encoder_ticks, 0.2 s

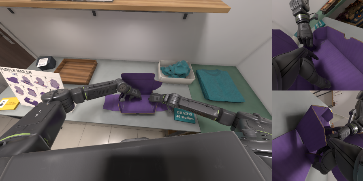R joints 20 57 -61 111 32 -22 -35, 439 -168 35, 60 -6 -80, 10 99 0, 0, tips 14 31 90, 16 43 91, 5 38 52, -9 35 47, -18 35 43. L joints 58 23 -92 86 81 -42 -35, 438 -39 39, 1 1 -100, 2 100 1, 50, tips 16 6 104, 15 -76 107, 5 -37 63, -8 -34 56, -18 -33 50. Torso joints 805. Base. Head -6 57. Camera 123 -8 662, 53 -5 -84, -10 -100 0
2275,2696,1352,3314,2411,1793,1650,0,14,31,90,16,43,91,5,38,52,-9,35,47,-18,35,43,2709,2308,1003,3024,2971,1568,1647,50,16,6,104,15,-76,107,5,-37,63,-8,-34,56,-18,-33,50,805,0,0,2048,1984,2701

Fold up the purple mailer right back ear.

2269,2694,1353,3311,2406,1795,1652,0,16,43,83,19,31,82,5,38,52,-9,35,47,-18,35,43,2759,2417,1010,3192,2915,1558,1726,58,13,10,104,13,-88,104,5,-37,63,-8,-34,56,-18,-33,49,806,0,0,2048,1984,2701
